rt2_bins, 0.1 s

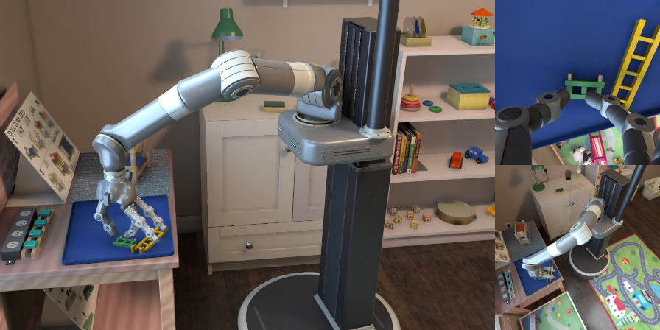R 685 71 44, 0 0 -100, -87 50 0, 19, tips 0 -22 175, 30 125 157, 0 20 178, -30 125 157. Base. Camera 736 1561 933, -25 -87 -42, -96 28 1

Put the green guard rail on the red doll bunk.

0 128 128 125 128 128 128 222 128 128 128 128 128 128 128 128 128 128 128 128 128 128 128
